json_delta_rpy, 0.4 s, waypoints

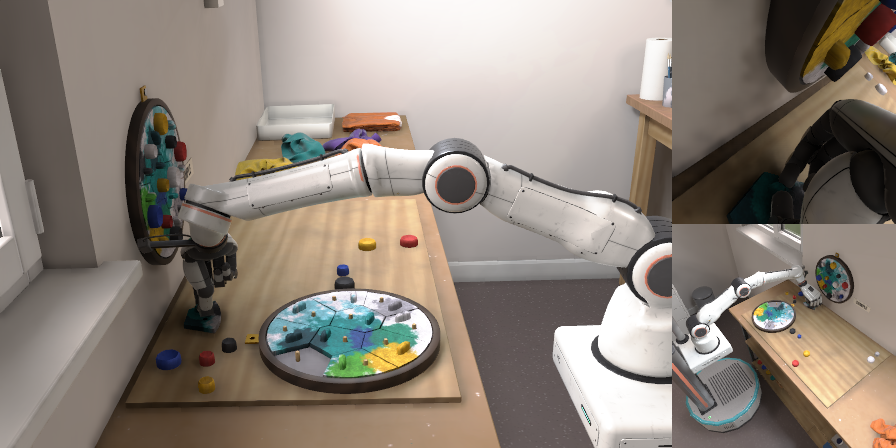R 854 -180 21, 0 0 -100, 31 -95 0, 0, tips 24 51 154, 26 79 156, 9 62 97, -14 57 86, -29 54 77. Base. Camera 529 1019 679, 4 -93 -37, -100 -3 -4

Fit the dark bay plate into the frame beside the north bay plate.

{"arm": {"position": {"x": -26.7, "y": 12.3, "z": 40.8}, "rotation": {"roll": 0.0, "pitch": -0.2, "yaw": -10.3}, "thumb": {"thumb_x": 2.0, "thumb_y": 12.1, "thumb_z": -6.3}, "index": {"index_x": 2.8, "index_y": -12.5, "index_z": -7.6}, "middle": {"middle_x": -0.1, "middle_y": 0.0, "middle_z": -0.2}, "ring": {"ring_x": -0.8, "ring_y": 0.0, "ring_z": -0.3}, "little": {"little_x": 0.9, "little_y": -0.1, "little_z": -0.3}}, "base": {"forward": 0.0, "left": -0.1, "turn_left": 0.0}}
